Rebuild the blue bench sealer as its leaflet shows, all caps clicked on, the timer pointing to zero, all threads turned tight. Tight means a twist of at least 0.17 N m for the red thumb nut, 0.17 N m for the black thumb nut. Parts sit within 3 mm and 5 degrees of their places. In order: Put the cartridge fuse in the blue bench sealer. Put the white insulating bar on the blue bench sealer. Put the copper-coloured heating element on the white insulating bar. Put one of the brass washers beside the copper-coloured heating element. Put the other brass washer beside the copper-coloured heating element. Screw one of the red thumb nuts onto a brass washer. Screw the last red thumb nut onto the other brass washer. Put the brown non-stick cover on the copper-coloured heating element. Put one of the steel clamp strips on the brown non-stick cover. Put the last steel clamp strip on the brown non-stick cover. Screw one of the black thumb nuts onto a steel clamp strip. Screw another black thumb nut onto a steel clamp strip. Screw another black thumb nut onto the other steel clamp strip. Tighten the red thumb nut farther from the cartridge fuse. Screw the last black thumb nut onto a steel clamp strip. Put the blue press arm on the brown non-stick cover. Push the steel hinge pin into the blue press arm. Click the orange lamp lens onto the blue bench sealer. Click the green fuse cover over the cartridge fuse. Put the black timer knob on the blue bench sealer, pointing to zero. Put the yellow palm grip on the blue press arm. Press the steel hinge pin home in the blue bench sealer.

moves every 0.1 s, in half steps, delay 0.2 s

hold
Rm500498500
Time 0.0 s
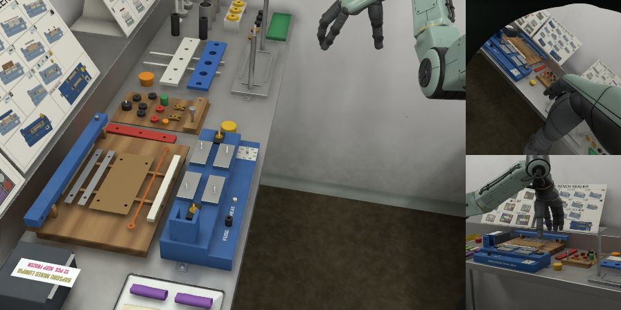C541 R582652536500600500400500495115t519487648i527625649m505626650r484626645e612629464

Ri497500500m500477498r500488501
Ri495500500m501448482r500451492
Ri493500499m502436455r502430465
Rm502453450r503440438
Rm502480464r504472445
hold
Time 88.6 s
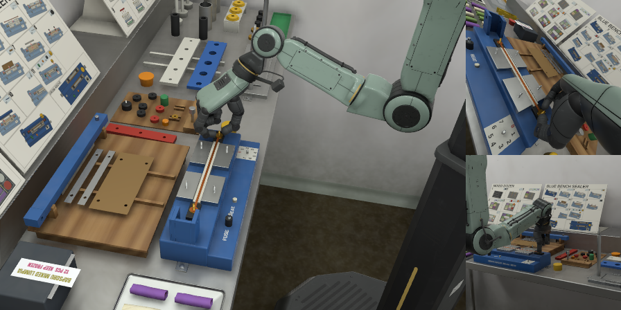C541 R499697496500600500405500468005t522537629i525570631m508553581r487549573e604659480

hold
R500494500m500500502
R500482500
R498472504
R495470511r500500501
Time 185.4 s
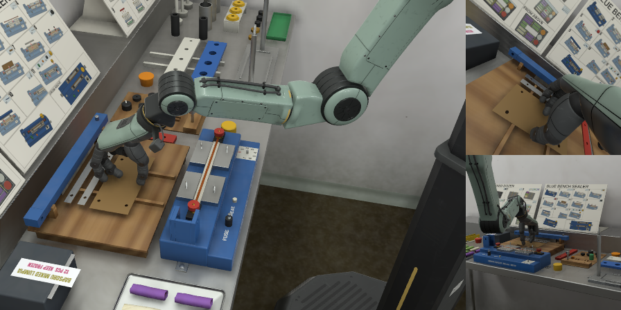C541 R447698458499600501402499520048t519515649i531596650m508568649r487549579e563650472

Rm500496501
Rt500507500i500498500m499500500
Rt501512499i500495500m500499499r500500498
Rt501517498i500493500m500497498r500500496
Rt501512499i500494500m500498499
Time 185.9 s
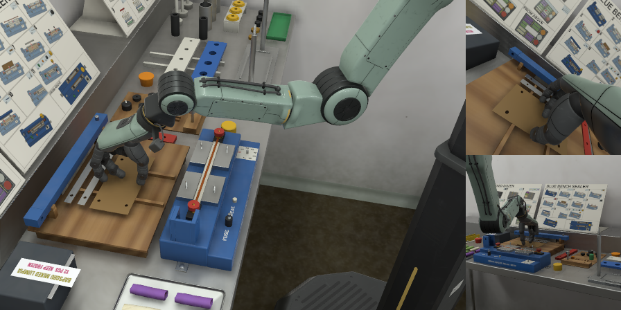C541 R447698458499600501402499520045t519515649i531596650m508563649r487549579e563650472

Rt501506500i500497500m500501500r500500497
Ri500499500m500501500r500500497
Rt500502500r500500497
Rt500504499i500499500m500499500r500501497
Ri499498500r500501497
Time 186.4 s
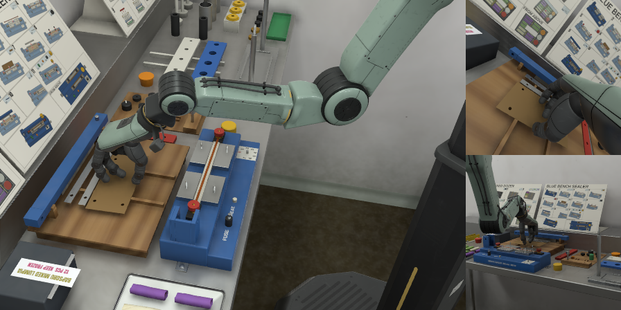C541 R447698458498600500402498520032t520526648i531591650m508562648r487549575e563650472

Rt501506499m500498500
Rt501507499i500494499m500497499r500501498
Rt500507499i500493499m500495499
Rt500507499i500493499r500501498
R498494500t500507499i500495500
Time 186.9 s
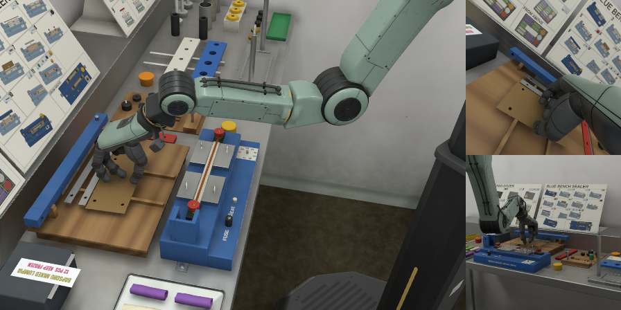C541 R447698458499600500402499520025t520530648i530589650m508560648r487550570e563650472

R498486500t500506499i500496500m499499500r500501499
R500484500t500505499i500497500r500501499
R502490502t499494502i500503501m500505503r500500502
Rt499496503i500500501r500497512
Rt499499502i500498501
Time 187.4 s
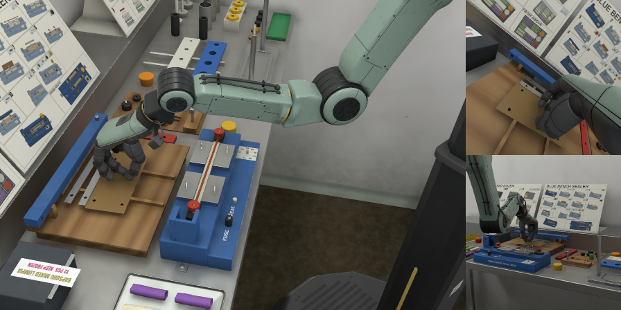C541 R447696458499600501402499520010t520540646i530580649m507556647r487551568e562650472

Rt500504501i500496500
Rt500506500i500495500
Rt500506500i500495500
Rt500506500i500495500
Rt500505500i500495500
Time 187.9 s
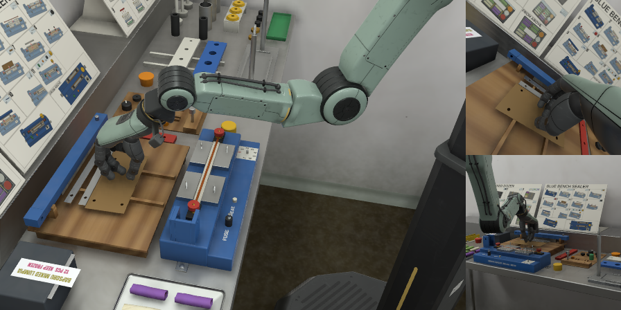C541 R447695458499600501402499520012t519539649i530578650m508561650r487548580e562650472

Rt500505500i500495500
Rt500505500i500495500
R500498502501500510500t500505500i500495500
R498498504505500524500i500494500
R500498504505500530500i500494500
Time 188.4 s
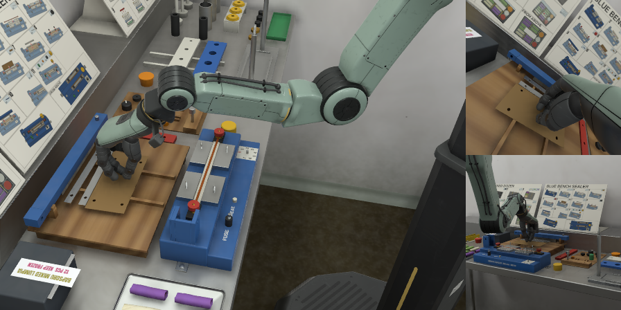C541 R447695458499600501402499520000t520547649i530570650m508561650r487548580e562650472

R500498504506500532500
R500500504506500532500t500505498i500499499m500498498r500500499
R498500502506498532500t500507498i500499499m500497498r500500498
R498500502506498532500t501509497i499498499m500496498r500500496
R500500504505500530500t500504499i500499499m500498499
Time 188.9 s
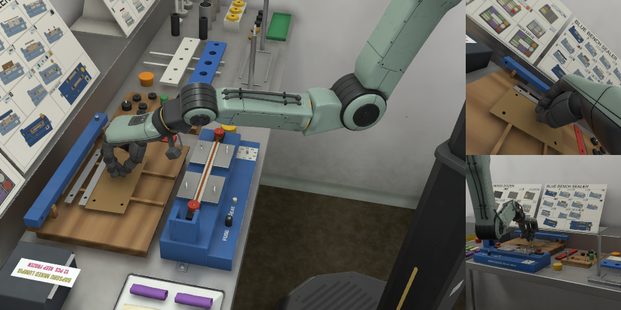C541 R446694459473596505406473519000t520550649i530564650m508562650r487548580e574654473

R500500502504500520500r500500496
R500500500501500508500r500500497
Ri500499500r500501497
hold
hold
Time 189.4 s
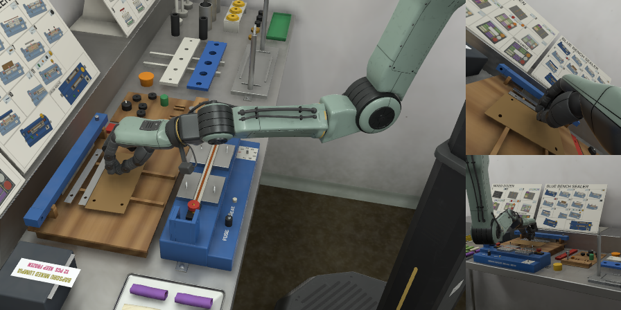C541 R445694460454588509413453517000t520551649i531564649m508562650r487549574e582656474

Rt506505499i500504501m500502501
Rt535519491i507544502m501521507r500497514
Rt553536476i506579489m502574503r498511550
Rt549548460i504590470m498606480r494565569
Rt518553451i500562467m496587471r491617535
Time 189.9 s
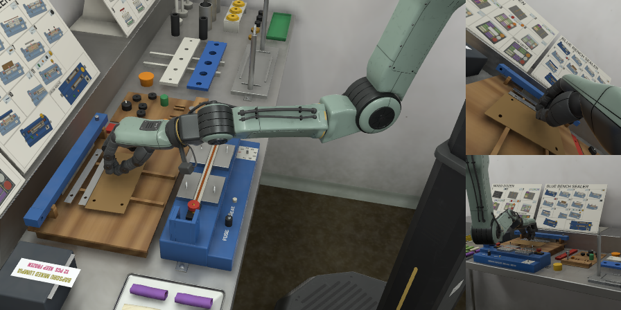C541 R445694460454588509413453517000t531556648i533576652m509568652r487548575e582656474

Rt501539461i497531476r493612492
Rt496519481i497508493m498513489r498554481
Rt495504497i495492509m499502498r500512490
Rt496487510i490462527m499467518r501481513
Rt488471515i489425533m499405512r503428517
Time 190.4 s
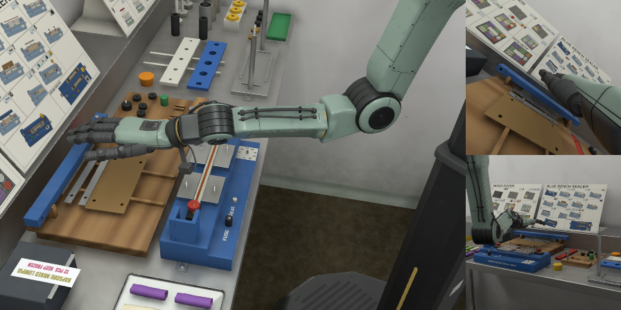C541 R445694460454588509413453517034t576619592i536669619m506676630r478664626e582656474

Rt476455511i493409520m502383468r507391483
Rt462447497i498435503m503417442r507408444
Rt469461493i499467496m503470451r505457441
Rt482477493i499490498m501496481
Rt492494496i500494499m500499495r500500491
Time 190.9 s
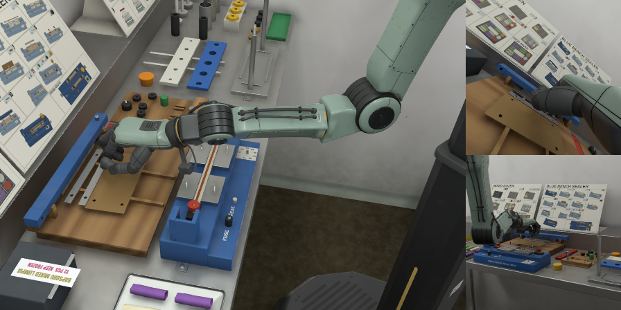C541 R445694460454589509413454517000t548577605i523573653m507557609r485556613e582656474

Rt496497498i501495499r500500497
R500508500t497498499i501494498m500500499
R500518500i500497499
R500520502i500498499
R500518500
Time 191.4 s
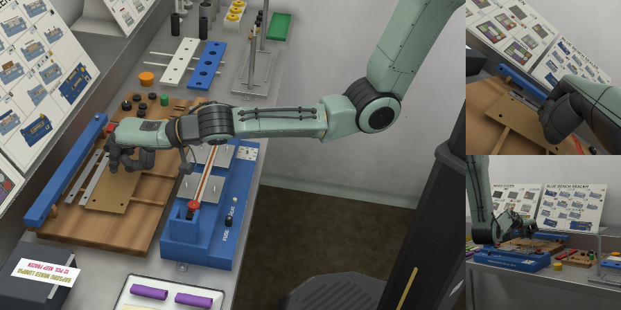C541 R445695460454589509413453517000t528554597i523560650m508552590r486549580e582656474

R500514500i500499500
R500510500i500498500
R500506500i500499500
hold
hold
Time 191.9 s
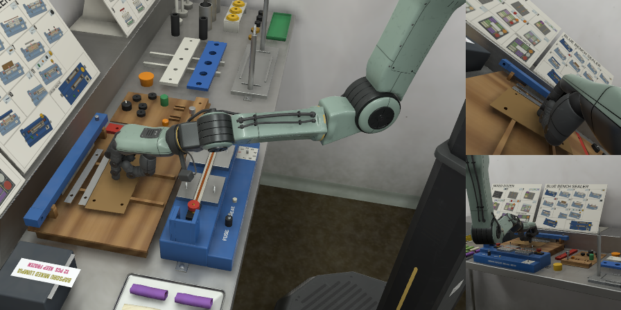C541 R445699460454589509413453517000t527553597i523558649m508553590r486549580e581656474

hold
R502504500
R508504499
R512504499
R514502498
R514502498
R514504498i500498499
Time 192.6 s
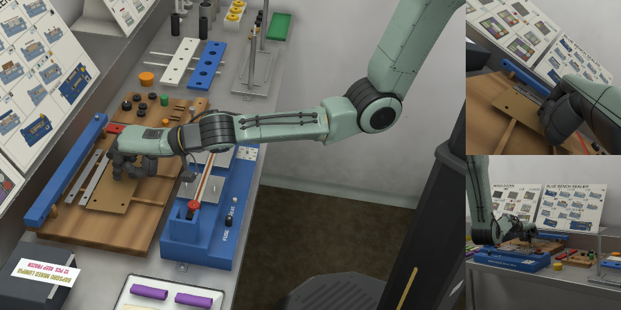C541 R446699460454588509413453517000t527553597i523559649m508553590r486549580e583656474

R514502498i500497499
hold
Ri501496499
R500504500
hold
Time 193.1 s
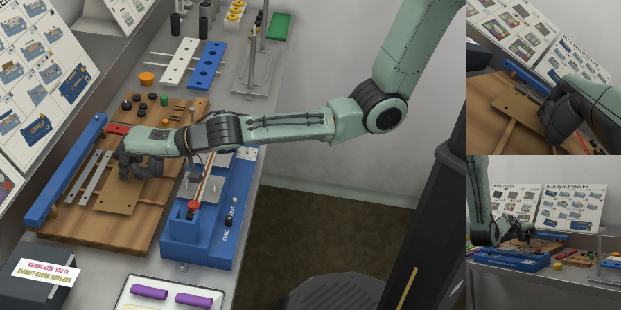C541 R449699459454588509413453517000t527553597i523558649m508553590r486549580e586657475

R502502500
R502494500
R500484498500500496500i500498499
R496480498498498486500
R492482501497498474500i500501500
R492486499494498468500
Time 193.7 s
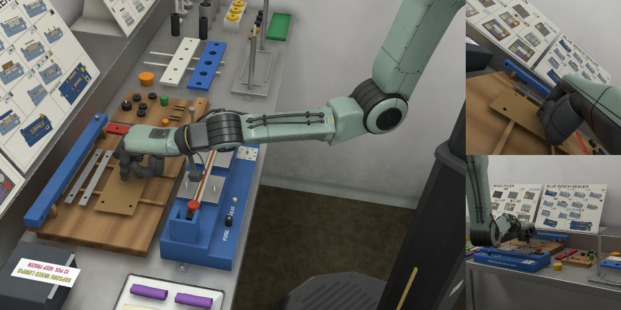C541 R449698459455589509413454517000t527553597i524556648m508553590r486549580e585657475

R493486495495498470500i500500501
R494488497495498470500i500499500
R494488497495498470500i499500500
R494486497495496470500i500501500
R494488499497496472500i500501500
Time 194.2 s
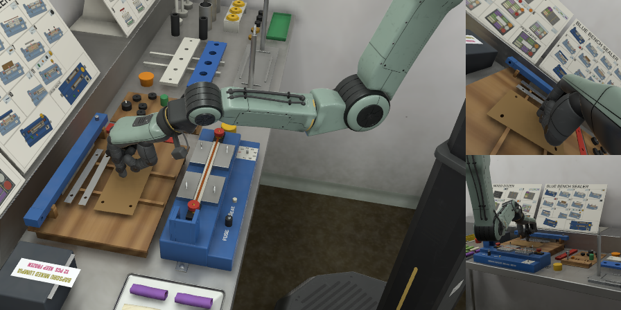C541 R449694458480598504404479517000t527553597i523557649m508553590r486549580e574654473

R496492500498498482500
Ri500502501
hold
Ri500501500
hold
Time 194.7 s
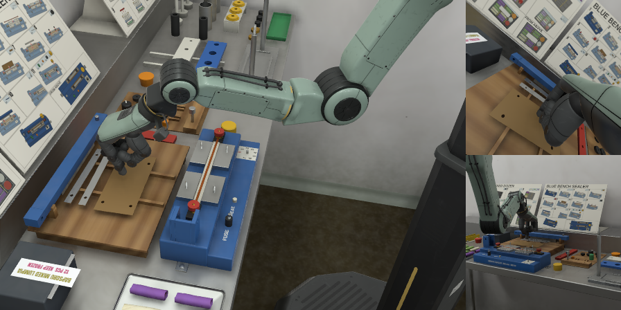C541 R448692458499600500401499515000t527552597i524557649m508553590r486549580e563650472

Rt500501506i499507502m500500505
Rt498491534i499532506m499503523
Rt494463551i500553504m498527549
R502500500t493440542i505552500m500564552
Rt495447519i506539495m501561534
